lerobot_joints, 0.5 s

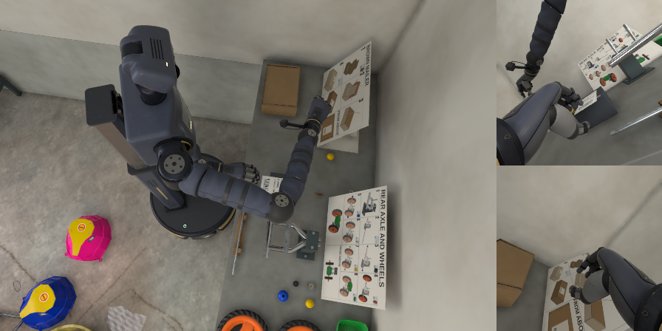R joints 88 37 -106 93 9 -2 80, 627 0 255, 34 48 -81, 47 66 59, 17, tips 15 24 124, 15 69 125, 6 44 75, -10 41 66, -22 40 59. L joints -9 -3 -72 96 -85 -50 76, 315 -201 83, 67 -27 -70, -65 26 -72, 36, tips 15 -22 125, 21 -72 126, 4 -72 126, -13 -73 122, -27 -75 109. Torso joints 714. Base. Camera 207 -604 1386, 8 34 -94, 97 -23 0
{"right_j1.pos": 88.4, "right_j2.pos": 36.9, "right_j3.pos": -105.8, "right_j4.pos": 93.1, "right_j5.pos": 8.6, "right_j6.pos": -2.0, "right_j7.pos": 79.6, "right_grip.pos": 18, "right_thumb_x.pos": 15.2, "right_thumb_y.pos": 24.4, "right_thumb_z.pos": 124.4, "right_index_x.pos": 15.0, "right_index_y.pos": 69.1, "right_index_z.pos": 125.4, "right_middle_x.pos": 6.2, "right_middle_y.pos": 43.9, "right_middle_z.pos": 74.7, "right_ring_x.pos": -10.1, "right_ring_y.pos": 40.8, "right_ring_z.pos": 65.6, "right_little_x.pos": -21.8, "right_little_y.pos": 39.6, "right_little_z.pos": 59.4, "left_j1.pos": -9.2, "left_j2.pos": -3.5, "left_j3.pos": -71.9, "left_j4.pos": 96.1, "left_j5.pos": -85.1, "left_j6.pos": -50.5, "left_j7.pos": 75.7, "left_grip.pos": 37, "left_thumb_x.pos": 15.1, "left_thumb_y.pos": -21.5, "left_thumb_z.pos": 124.7, "left_index_x.pos": 20.9, "left_index_y.pos": -72.4, "left_index_z.pos": 125.7, "left_middle_x.pos": 4.0, "left_middle_y.pos": -72.3, "left_middle_z.pos": 125.6, "left_ring_x.pos": -12.6, "left_ring_y.pos": -72.8, "left_ring_z.pos": 121.8, "left_little_x.pos": -27.0, "left_little_y.pos": -74.6, "left_little_z.pos": 109.3, "t1.pos": 714.1, "forward.pos": 0.0, "left.pos": 0.0, "turn_left.pos": 0.0}

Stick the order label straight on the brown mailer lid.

{"right_j1.pos": 88.3, "right_j2.pos": 36.9, "right_j3.pos": -105.8, "right_j4.pos": 93.2, "right_j5.pos": 8.5, "right_j6.pos": -2.1, "right_j7.pos": 79.6, "right_grip.pos": 18, "right_thumb_x.pos": 15.3, "right_thumb_y.pos": 24.3, "right_thumb_z.pos": 124.4, "right_index_x.pos": 15.2, "right_index_y.pos": 68.5, "right_index_z.pos": 125.3, "right_middle_x.pos": 6.0, "right_middle_y.pos": 43.4, "right_middle_z.pos": 74.3, "right_ring_x.pos": -10.2, "right_ring_y.pos": 40.8, "right_ring_z.pos": 65.7, "right_little_x.pos": -21.4, "right_little_y.pos": 39.6, "right_little_z.pos": 58.8, "left_j1.pos": 2.0, "left_j2.pos": -5.1, "left_j3.pos": -75.0, "left_j4.pos": 90.2, "left_j5.pos": -76.5, "left_j6.pos": -54.8, "left_j7.pos": 78.0, "left_grip.pos": 14, "left_thumb_x.pos": 15.2, "left_thumb_y.pos": -32.6, "left_thumb_z.pos": 124.7, "left_index_x.pos": 20.9, "left_index_y.pos": -60.0, "left_index_z.pos": 125.7, "left_middle_x.pos": 4.0, "left_middle_y.pos": -59.9, "left_middle_z.pos": 125.7, "left_ring_x.pos": -12.6, "left_ring_y.pos": -61.9, "left_ring_z.pos": 121.8, "left_little_x.pos": -27.0, "left_little_y.pos": -65.7, "left_little_z.pos": 109.3, "t1.pos": 714.5, "forward.pos": 0.0, "left.pos": 0.0, "turn_left.pos": 0.0}
